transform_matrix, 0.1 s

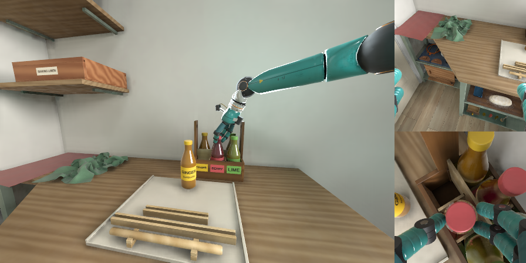R 564 -485 174, 46 8 -88, 21 -98 2, 32, tips 0 -25 145, 12 26 147, -12 22 146. L 416 295 374, 70 -45 -56, -55 -83 -3, 126, tips 0 75 145, 12 -74 147, -12 -74 147. Base. Head -39 9. Camera 181 -58 300, 77 -61 -16, -62 -78 0
right matrix: 0.861 0.214 0.461 0.564 0.200 -0.977 0.080 -0.485 0.467 0.023 -0.884 0.174; gripper: 0.032; thumb: 0.000 -0.025 0.145; index: 0.012 0.026 0.147; middle: -0.012 0.022 0.146
left matrix: 0.454 -0.552 0.699 0.416 -0.327 -0.833 -0.446 0.295 0.829 -0.027 -0.559 0.374; gripper: 0.126; thumb: 0.000 0.075 0.145; index: 0.012 -0.074 0.147; middle: -0.012 -0.074 0.147
base: 0.000 0.000 0.000
head: -0.672 0.163

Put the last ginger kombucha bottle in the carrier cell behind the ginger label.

right matrix: 0.861 0.214 0.461 0.564 0.200 -0.977 0.080 -0.485 0.467 0.024 -0.884 0.174; gripper: 0.042; thumb: 0.000 -0.029 0.145; index: 0.012 0.030 0.147; middle: -0.012 0.029 0.147
left matrix: 0.453 -0.552 0.700 0.416 -0.327 -0.833 -0.446 0.295 0.829 -0.027 -0.558 0.374
head: -0.670 0.164
